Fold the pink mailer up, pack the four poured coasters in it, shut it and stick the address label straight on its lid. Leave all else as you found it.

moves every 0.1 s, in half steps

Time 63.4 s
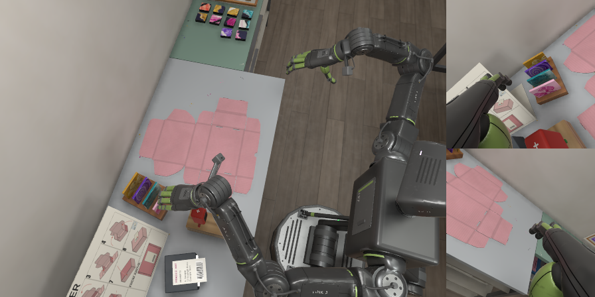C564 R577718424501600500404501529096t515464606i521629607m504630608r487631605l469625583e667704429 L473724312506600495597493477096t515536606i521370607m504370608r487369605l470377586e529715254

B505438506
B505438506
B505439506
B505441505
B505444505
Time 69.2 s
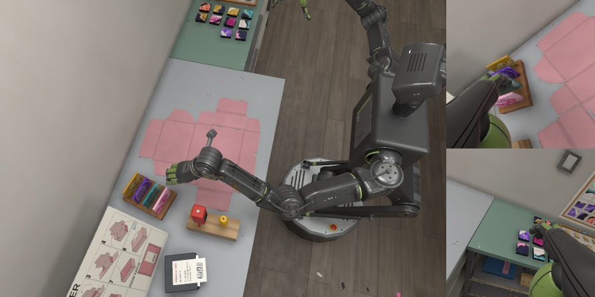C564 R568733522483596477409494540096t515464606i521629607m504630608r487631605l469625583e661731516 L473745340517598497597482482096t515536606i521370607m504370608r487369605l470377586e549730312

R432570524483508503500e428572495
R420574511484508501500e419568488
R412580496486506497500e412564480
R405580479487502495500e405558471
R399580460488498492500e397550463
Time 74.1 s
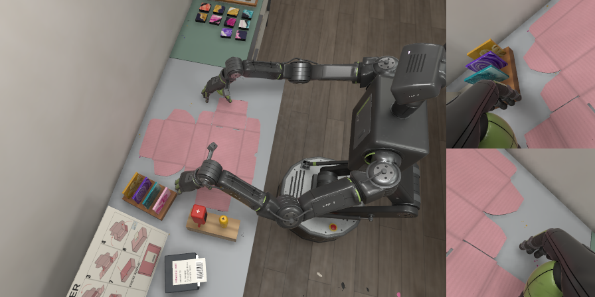C564 R491777442517599497403517518089t515494624i521597627m504599625r488598621l472599605e578747456 L472766339517598497597482482087t515504624i521402626m504402625r488402621l472401605e552743309

R504504502t500505500i500495499m500495500l500497501 L504524502t500494500i500504500m500505500r500506500l500504502
R504504502t500506500i500496498m500491500r500489500l500492503 L504524502t500494500i500508500m500510500r500511500l500508503
R504504502t500506500i500494499m500495500r500495500l500492503 L502522501t500494500i500504500m500505500r500506500l500505502
R502504501t500511500i500493499m500490500r500495500l500490502 L502522501t500494500i500509500m500509500r500506500l500508502
R502504501t500507501i500498500m500498500r500497500l500496501 L504524502t500494500i500504500m500505500r500505500l500507501
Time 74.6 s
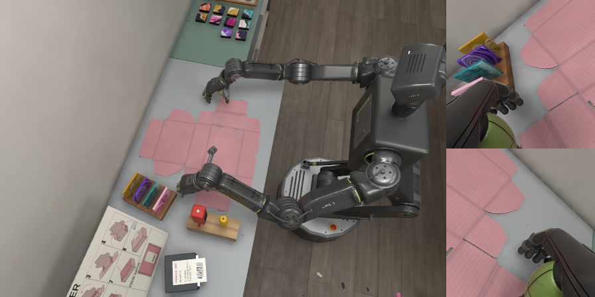C564 R491779442517598497403517518068t515505624i521587625m504588625r488588622l473588609e578747456 L472774339517598497597482482068t515495624i521412626m504411625r488412621l472410609e553747308

R502502501t501517499i500493500m500495499r500494500l500496500 L504524502t500489500i500509500m500510500r500511500l500506500
R504504500t500504500m500495500l500495500 L502524501t500492500i500503500m500501500r500506500l500504500
R504504500t500502500i500495500m500495500r500495500l500495500 L502522501t501481498i500509499m500505499r500504500l500504500
R504502502501500498500t500500501i500495500m500495500r500495500l500496500 L503512504t500501500i500501500m500501500r500502500l500504500
Rt500501500i500499500m500499500 Lt501488498i500508499m500506499
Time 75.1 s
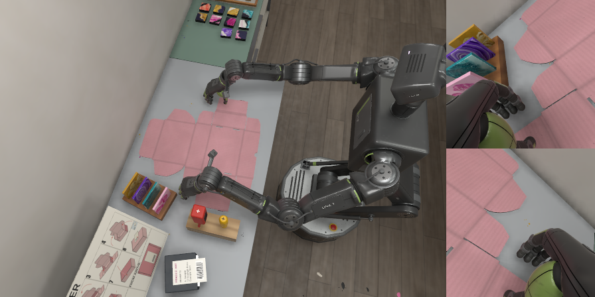C564 R491780442518598497403518518051t515514625i521580625m504581625r488581622l473581609e578748456 L472780339517598497597482482043t515479623i521423625m504419625r488421621l472419609e554750308

Rt501515497i500493499m500497499r500497500 Lt500505501i501500500m500503500
Rt500501499i500498500m500497500 Lt500493500i500504500m500501500
Rt500509499i500493500m500496500 Lt499506501i500498500m500501500
Rt499494501i500501500m500499500 Lm500501500
Li500498500
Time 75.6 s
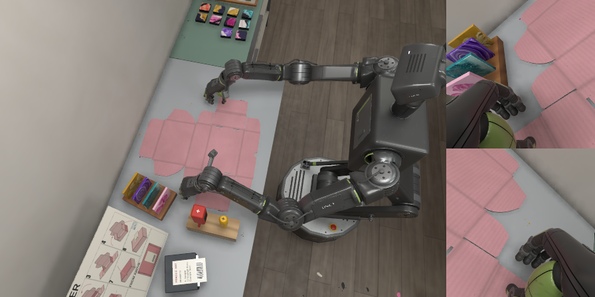C564 R491780442518598497403518518037t515523624i521574625m504577625r488578622l473580609e578748455 L472780339517598497597482482043t515481624i521424625m504423625r488422621l472420609e554750308

Rt500494501m500501500 L503496504
hold
hold
hold
R504520500 L506516501
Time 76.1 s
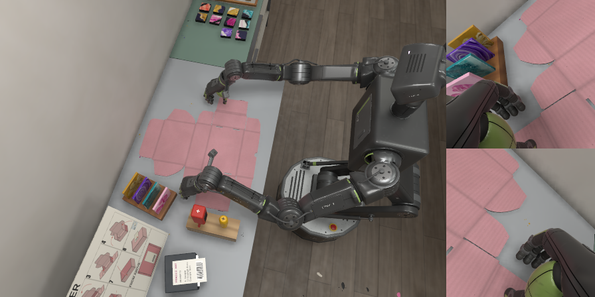C564 R491780442518598497403518518045t515517625i521577625m504577625r488578622l473580609e578748455 L472780339517598497597482482045t515483624i521423625m504423625r488422621l472420609e554750308

R507542499 L509532500499498502500
R509544500 L510536498
R508528502 L507526499
R508516502500500500500 L506512501
R508516502i501501501m500500501
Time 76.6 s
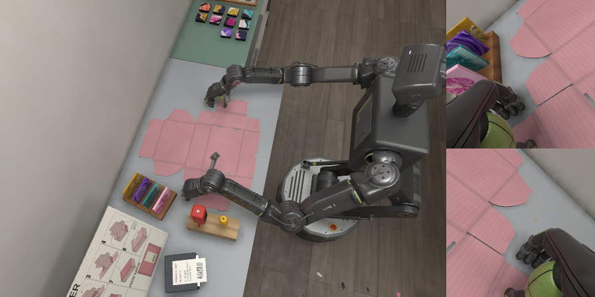C564 R491787442516599497403516517045t515517625i520577625m504578625r488578622l473580609e580752456 L473786339515599497597484483045t515483624i521423625m504423625r488422621l472420609e556754307

Ri501501501
hold
L505510503i501500501
R515512501i501502501 L511508510
R524508501 L517506520
R531506505 L522504527
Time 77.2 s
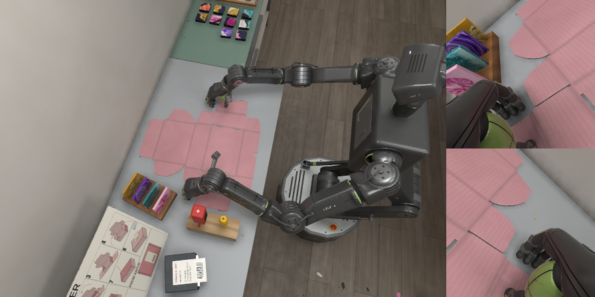C564 R493786442515599497403515517047t515517625i521581626m504577626r488578622l473580609e581754457 L474786341515599498597485484045t515483624i521423625m504423625r488422621l472420609e557755307

R537506510 L527502527
R545506516500502496500i500496500 L536502525500504496500
R552506522 L544502525
R559506526500502496500i499496500 L552504526
R561504529500502496500 L555504528499502497500e513514484
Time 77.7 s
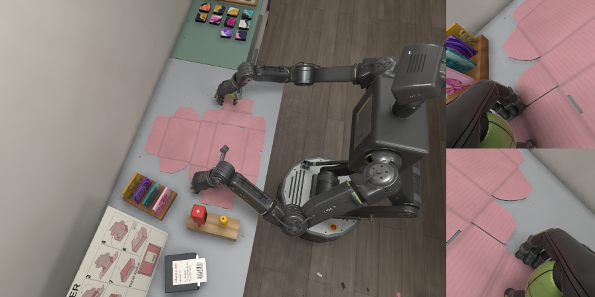C564 R504787445515599497403516518046t515517625i522578626m504578626r488578622l473580609e588763465 L483786347516599497597484482046t515483624i521422626m504423625r488422621l472420609e559759304

R563504530500504496500 L556504531499504497500
R563504530 L556504531499504497500
R563504530 L556504531499504497500
R563504530499502497500 L556502531
R565504531i499499500 L558502532i501502500
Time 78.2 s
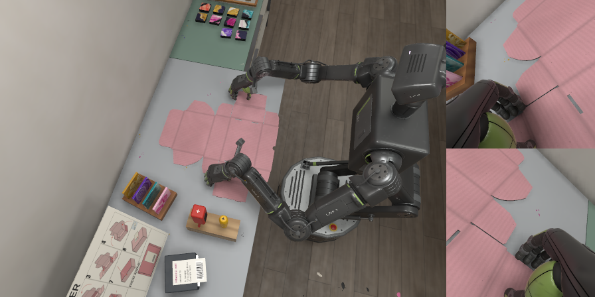C564 R520787453515599496403516520045t515517625i521577626m504577626r488578622l473580609e599771475 L497786355515599497597484480046t515483624i521422626m504423625r488422621l472420609e563763301

R564504528500504496500i499499499 L556502531499504497500
R562504527 L554502530
R559502526 L551502528i500501500
R551502524 L544502525499502497500
R540502518501502498500 L536502521499504497500
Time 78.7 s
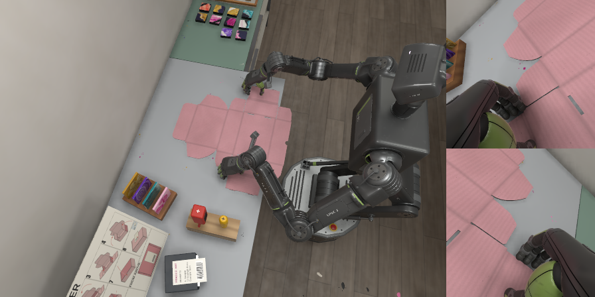C564 R534787459516599496404517522045t515517625i520576625m504577625r488578622l473580609e610775482 L508786361515599496596484479045t515483624i521423626m504423625r488422621l472420609e565766301

R524502510i501501500 L522502514
hold
R504502502
Ri500501501m499500500
R501496503496502498500t500494500i500507501m499507500r500506500l500506500 L505496503501502498500t500506500i500494500m500494501r500494500l500494500
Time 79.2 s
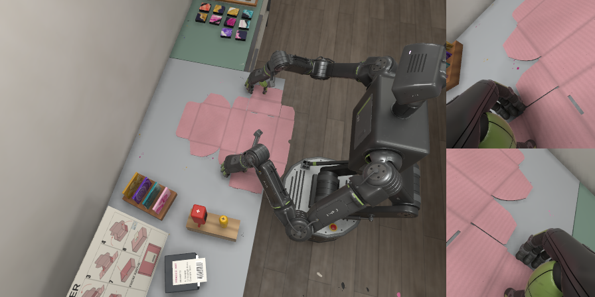C564 R537787461516599496404517523045t515517625i521576625m504577625r488578622l473580609e612776484 L512786363516599496596484477046t515483624i521423626m504423625r488422621l472420609e565767301

R488466505488504501500t500482500i500522500m499520500r500517500l500512499 L508466511504506506500t500518500i500480499m500482500r500483500l501487499
R470434505478506507500t500473499i500536496m500528500r500526501l500520495 L511432522508512515500t501526499i500465496m500476501r500477501l500480495
R460434504461512514500i500523497r500522500 L530430533516522531500t501531494i500460488m500465492r500471495l499472485
R459454501447518516500t500488498i500508498l500511495 L551448542521530542500t501530489i500470484m500466485r500464483l497470477
R460468500440522512500t500496499i500497501r500504499l500506497 L563460543526534547500t499527484i500484487l498478482
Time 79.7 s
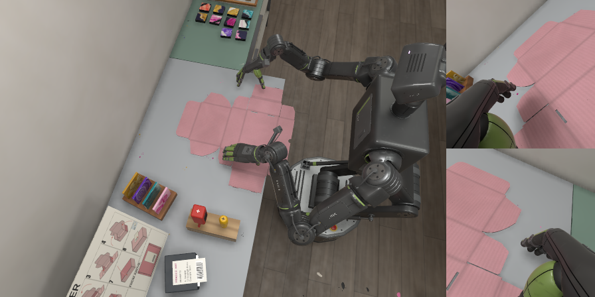C564 R528774460506592462405517528096t515489623i521604625m504606625r488606622l472602603e607773481 L519772372490599508590512459096t516523618i521377615m504380616r488380612l471385594e567767298

R461472498440524508500 L564464542527534548500i500491490
R463476497441526501500i500502499 L565468540525532549500t499508492m500493495r500494495
R465478498441528497500 L561470538524528546500t500503497l499497496
R468482497443530493500i500503499 L539480524515518528500t501501498r500499499
R469484495445532490500 L514492507506506510500
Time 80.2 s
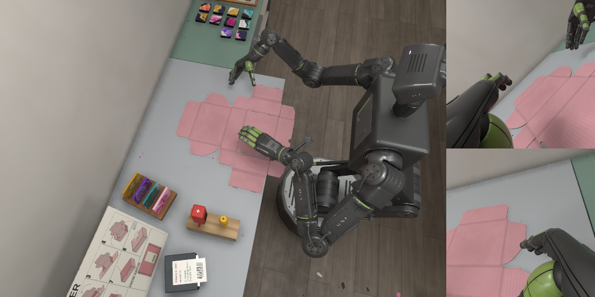C564 R518767458493562422413535536096t515488623i521602626m504606625r488606622l472604602e603775474 L531765381461587531568549446096t515536607i521370607m504370609r488369604l469375584e580774289

R471486494446534488500
R475488492446534486500e497512476
R478490491449536485500e504514484
R479488494449538485500e510516489
R479488492452540484500e514518489
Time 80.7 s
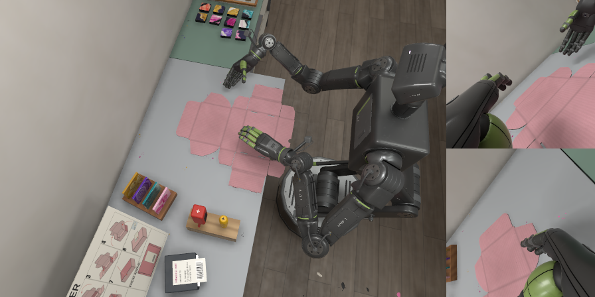C564 R509763455466516407435567536096t515488623i521604625m504606625r488607622l472604602e602779468 L531765382461586532568550446096t515536606i521370607m504369608r488369604l469375583e581774288

R480490490452542484500e518520491
R480490490452542484500e520522492
R482490491455544484500e522520500
R483492489456546484500e520518497
R485490490458544485500e514514494
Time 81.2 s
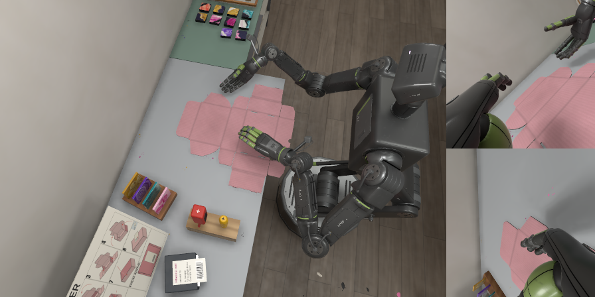C564 R502759453431488428460589523096t515488623i521604625m504606625r488607622l472604602e608784467 L531765382461586532568550446096t515536606i521370607m504369608r488369604l469375583e580774288

R492492494473526491500e506506496
R499496497e502500501
hold
R502500501500500500500
hold
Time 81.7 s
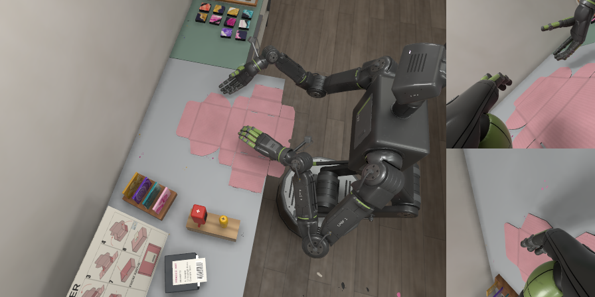C564 R501759453426485435464591519096t515488623i521604625m504606625r488607622l472604602e609785466 L531765382461586532568550446096t515536606i521370607m504369608r488369604l469375583e581774288

hold
hold
R501498498 L503500499
hold
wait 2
B499497502
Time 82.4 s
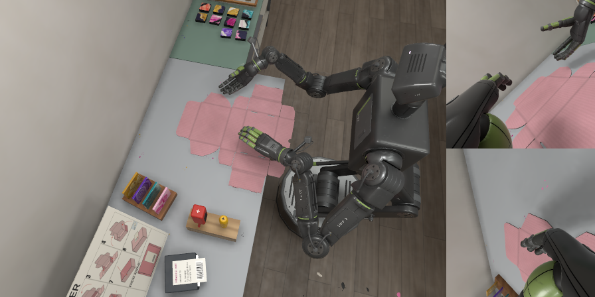C564 R500759453426485435464591519096t515488623i521604625m504606625r488607622l472604602e608785466 L531765381461586532568550446096t515536606i521370607m504369608r488369604l469375583e581774288

B496488508
B491476516
B487464523
B484454529
B482447534
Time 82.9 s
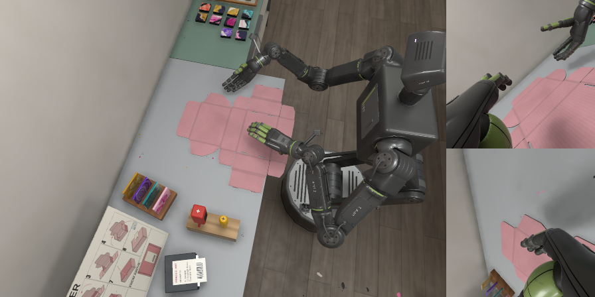C564 R506759457431484429463591516096t515488623i521604625m504606625r488607622l472604602e612785477 L542765388459586529572550452096t515536606i521370607m504369608r488369604l469375583e595775298

B481443537
B481442538
B482443537
B483448534
B485455529
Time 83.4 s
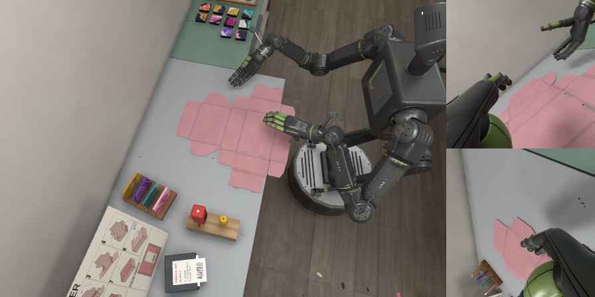C564 R513759464442484420461591511096t515488623i521604625m504606625r488607622l472604602e615785498 L558765401455587522578550462096t515536606i521370607m504369608r488369604l469375583e624774319

B488465523
B492477515
L499500493500500500500 B496490507
hold
hold
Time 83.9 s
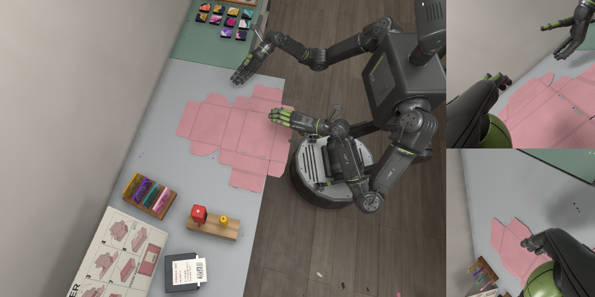C564 R514759466445485418460591510096t515488623i521604625m504606625r488607622l472604602e615785506 L562765405454587520579550465096t515536606i521370607m504369608r488369604l469375583e634774327

hold
hold
hold
hold
hold
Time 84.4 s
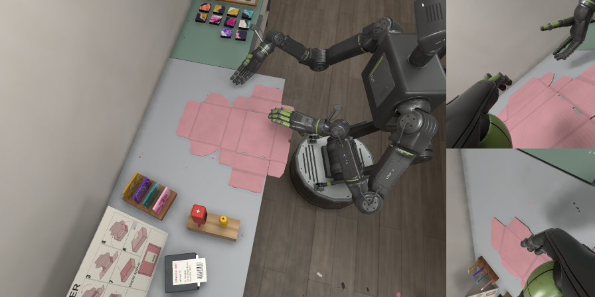C564 R514759466445484418460591509096t515488623i521604625m504606625r488607622l472604602e615785506 L562765405454587520579550465096t515536606i521370607m504369608r488369604l469375583e633774327

hold
R503512499 L480518490508514479500
R502524501 L464540482515526463500
R502518501 L492564480513516475500
L532586490504502497500
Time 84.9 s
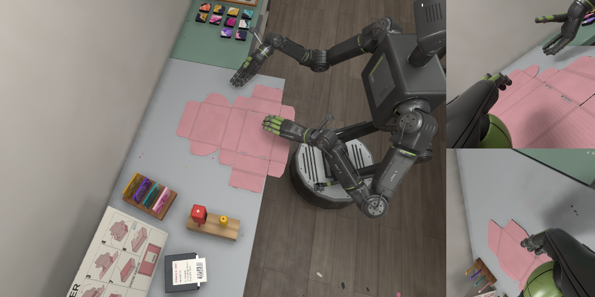C564 R514763466445485418460591510096t515488623i521604625m504606625r488607622l472604602e617786506 L559774402473591531582539459096t515536606i521370607m504369608r488369604l469375583e636770322

L536596509493490519500e586580533
L517592524486480531500e593622590
L505562521489482526500e570592583
R499500502 L501524507e532536539
Le504508509
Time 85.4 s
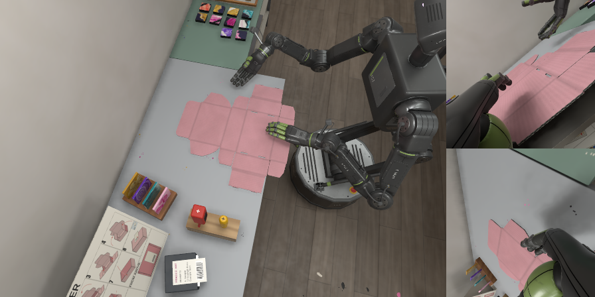C564 R514762466445484418460591509096t515488623i521604625m504606625r488607622l472604602e617786506 L562792405454586521579550465096t515536606i521370607m504369608r488369604l469375583e654790335

L500500500
hold
hold
hold
R504496502
hold
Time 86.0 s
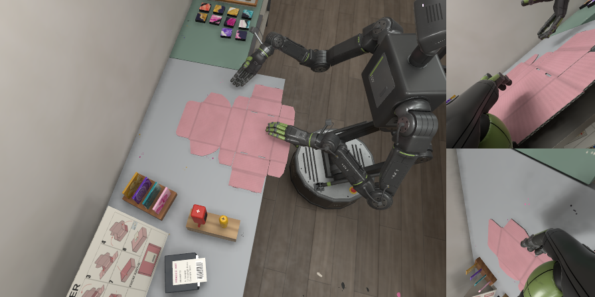C564 R515762466445485418460591510096t515488623i521604625m504606625r488607622l472604602e617786506 L562793405454586521579550465096t515536606i521370607m504369608r488369604l469375583e654790335

hold
L496514503503500508500
L490530506506500514500
L487538507507500517500
L487536507509500518500
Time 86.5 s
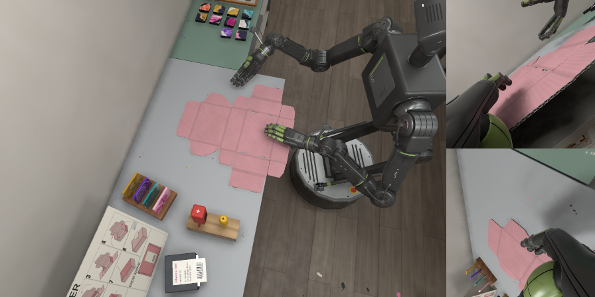C564 R515762466445485418460591510096t515488623i521604625m504606625r488607622l472604602e617786506 L559799406446580524573559467096t515536606i521370607m504369608r488369604l469375583e659793338

L489532508509500522500
L489524508509500527500
L488516505509500531500
L488512505510500534500
L488510505511500535500
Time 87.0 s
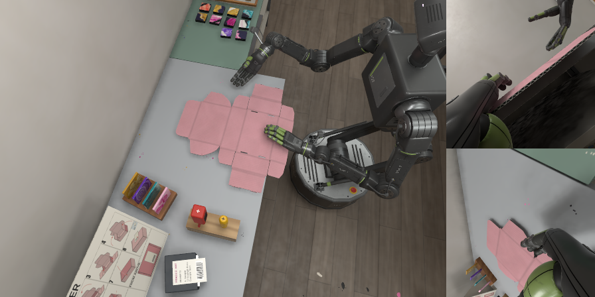C564 R515762466445485418460591510096t515488623i521604625m504606625r488607622l472604602e617786506 L555803408426560531554580473096t515536606i521370607m504369608r488369604l469375583e669798349

L488506505510500537500
L487504504510500537500
L488504505510500534500
L494502504507500522500
hold
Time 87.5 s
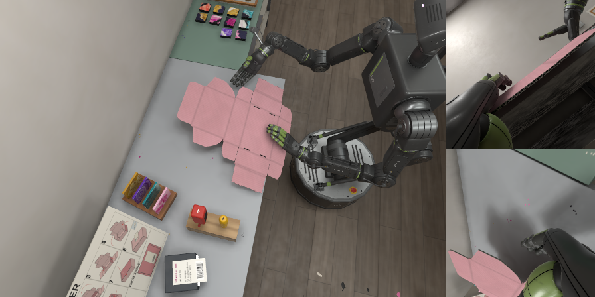C564 R514762466445485418460591510096t515488623i521604625m504606625r488607622l472604602e617786506 L552804409413536534531593479096t515536606i521370607m504369608r488369604l469375583e671803362

hold
hold
R493498470499486502500 L500498500
R484496440497470505500e470474498
R480494429494462508500e462464501
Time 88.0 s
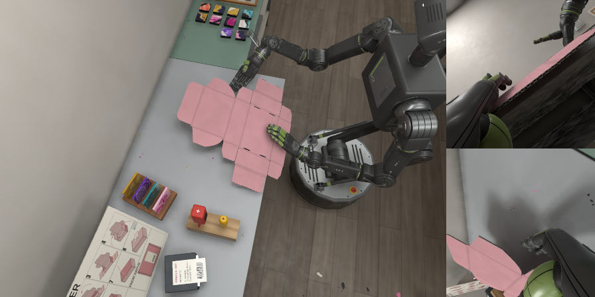C564 R513762457458482411457590502096t515488623i521604625m504606625r488607622l472604602e613784505 L552804409413536534531593479096t515536606i521370607m504369608r488369604l469375583e671803362

R482492435488460510500e460460500
R489486443478458513500e460458495
R493478456472456515500e458454490 L503498499498500499500
R497474476475462519500e459456484 L505498498497500489500
R498472490482470522500e464458482 L508500497493500478500
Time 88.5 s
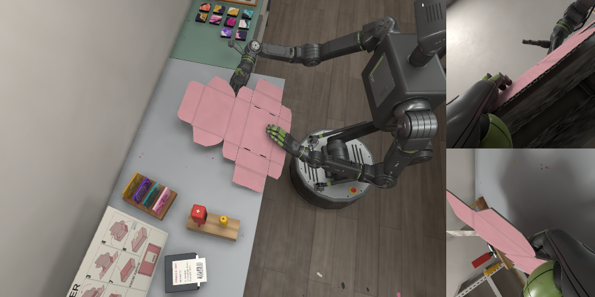C564 R511758445493462408452582470096t515488623i521605625m504606625r488607622l472604602e602772502 L552804408415540533534591478096t515536606i521370607m504369608r488369604l469375583e671802361

R502478496495478527500 L512500495490498468500
R505488498505486530500 L517502493486498457500
R511498497513488531500 L520502492484498452500m500503502
R517504493518488531500 L517504493483500449500i500504503m500505503
R525512490519488532500 L514506494484500452500i500505504m500507504r500502502
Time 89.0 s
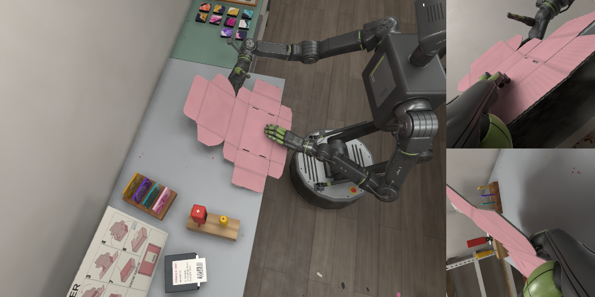C564 R515756444519471406435567466096t515488623i522607624m504608625r488607622l472604602e598766501 L558803407437573526566568468096t515536606i521366604m504364604r488367602l469375583e666796345

R531516487519490532500m500498500 L513508493483498453500i500506505m500509505r500503503
R538520488518492531500 L512508495485498459500i500507505m500510506r500504503
R538520488515492528500i500498501 L509508496489500465500i500508506m500511506r499504503
R528512489509494518500m500496501 L506512496492500476500i500509506m500511507r499504503
Li500509506m500511507r499504503
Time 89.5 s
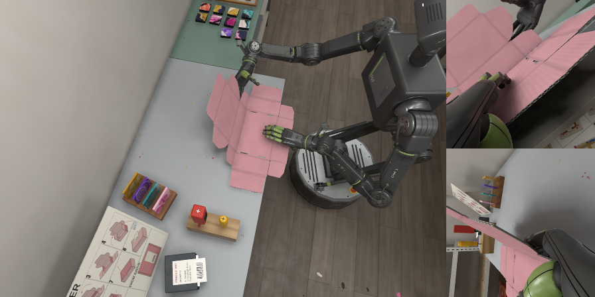C564 R522762442529489405422555469096t515488623i521606624m504608625r487608621l472604602e602772503 L560802406454587519579550464096t515536606i521367605m504366606r488369604l469375583e656791337

Ri500499500r500498501 Li499509506m500511507
Rm500496501r500497501 L504516497498500490500i499509506m499512506
Li500509506
Rm501495501 Li500509506m500512506
R506498496501498503500i500501500r501497500 Li500509506m500512506
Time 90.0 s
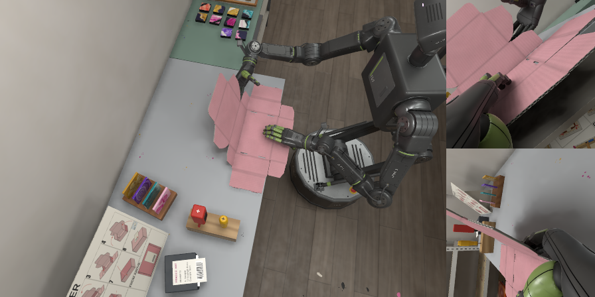C564 R523762442530489405422555469096t515488623i521605624m504607625r487608621l472604602e602772503 L560802406455587520579549464096t515536606i521369606m504368607r487370605l469375583e655791337

R524506492508490520500 Li500510506m500513506r500502501
R544516489515480537500 Lm500513506
R551516488518474543500r500497501 Lm500512506
R551516488518470543500r500498501
R547514491518464540500 Lr501500500
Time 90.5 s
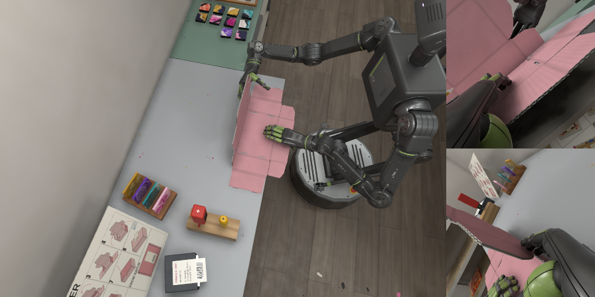C564 R534766440548516414414530458096t515488623i521606624m506605625r488606622l472604602e604774504 L560801406455587520579549464096t515536606i521371607m504369608r487371606l469375583e655791337

R544514493519460537500m498497501 Lr500499500
R538514497519460534500r499499501
R532518498518458531500m498498501 Lr500499499
R527522500515458532500 Lm500512506
R522524500511460531500m498498500r498499500
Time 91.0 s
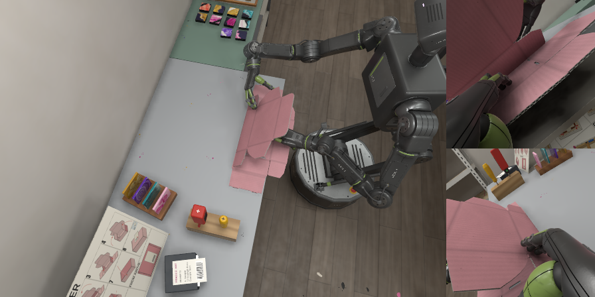C564 R543771441565544438427513433096t515488623i521606624m504605626r489606622l472604602e600768504 L560801406455587520579549464096t515536606i521371607m504369608r488370605l469375583e655791337

R518524500510462530500e481472493
R513522500508466529500e483470503 Li500508505
R512518499507478517500
R508510497504496500500
R498494495498522474500r498498501
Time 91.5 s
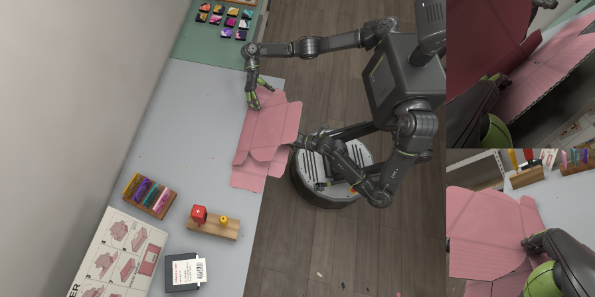C564 R544775442566558452439504421096t515488623i521606624m504607625r488607621l472604602e596763504 L560801406455587520579549464096t515536606i521371607m504369608r488370604l469375583e655791337

R488478494491546453500
R472470497483560444500m499497501 Li499507505
R461470502479562444500 Lm499512506
R450476506475558443500
R443482511475556440500m500501500
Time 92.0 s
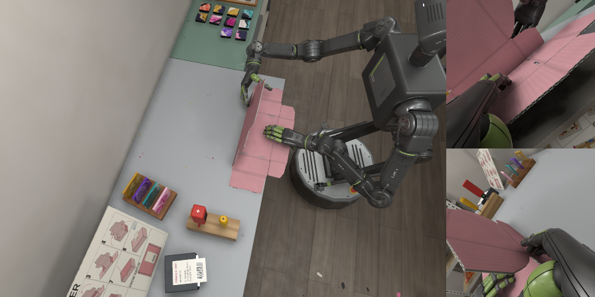C564 R534767440549515414415532457096t515488623i521606624m503603626r486605622l472604602e603771507 L561801406455587520579549464096t515536606i521370607m504369608r488370604l469375583e655791337

R436482528471552443500m501502500r501501500
R438480547472550450500r501501499
R467488564477554470500
R503498573487560491500m500501499
R524504577492564503500e605568558
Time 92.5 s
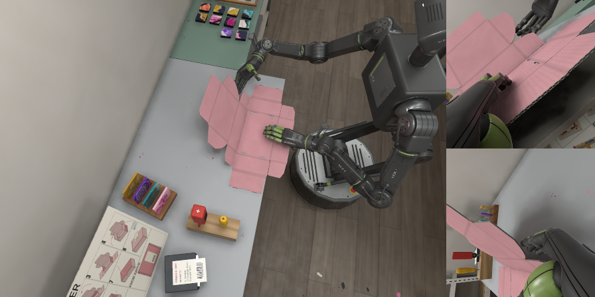C564 R523763455499487401414551494096t515488623i521606624m504605625r487606621l472604602e614781514 L560801406455587520579549464096t515536606i521370607m504369608r488370604l469375583e655791337

R527504570493560505500e601554545
R519502541495536504500 Li500508505
R506498514
R498500499500502500500 Lm500513506
hold
